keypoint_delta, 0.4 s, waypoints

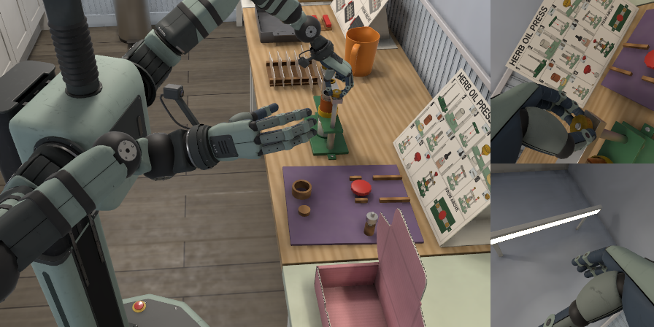R 57 428 603, 87 -11 48, 40 -42 -81, 81, tips 13 -10 103, 18 89 104, 3 90 105, -11 90 102. L 252 818 1250, 0 100 0, -98 0 21, 17, tips 18 -24 104, 20 -54 105, 4 -54 105, -9 -36 47. Base. Camera 1032, -1 65 76, 100 1 0

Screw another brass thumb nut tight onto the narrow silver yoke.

R500500500501500499501500499 L500500502521500506479500494t492474489i498513496m501511495r500501500 B500500500
